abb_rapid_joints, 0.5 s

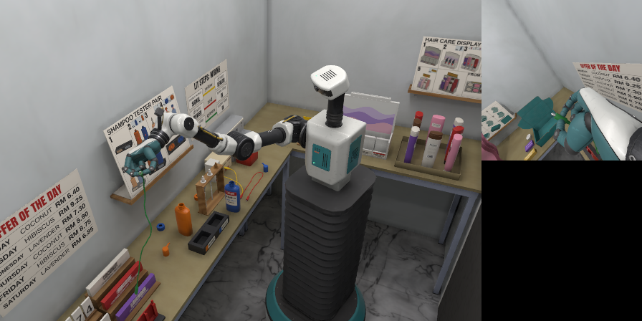R joints 97 5 39 21 -67 60, 782 -209 573, 52 75 -41, 81 -58 -2, 0, tips 18 36 106, 18 56 108, 6 45 63, -10 43 56, -22 42 51. Torso joints 366. Base. Camera 1258 660 1264, -60 -57 -57, -67 74 -4
MoveAbsJ [97.1,5.4,39.0,20.9,-67.2,59.7], vmax, fine, tool0;
g_MoveTo 0.0;
Set_thumb [18.4,35.8,106.3];
Set_index [18.5,56.4,108.1];
Set_middle [6.4,45.3,62.7];
Set_ring [-9.9,43.3,56.0];
Set_little [-22.3,41.7,51.0];
Set_torso [366.3];
Set_base [0.0,0.0,0.0];

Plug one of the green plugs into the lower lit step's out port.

Set_thumb [19.3,43.9,102.8];
Set_index [20.1,47.5,103.1];
Set_middle [6.4,45.3,62.8];
Set_ring [-10.0,43.4,56.0];
Set_little [-22.1,41.6,51.1];
Set_base [0.1,0.0,0.0];
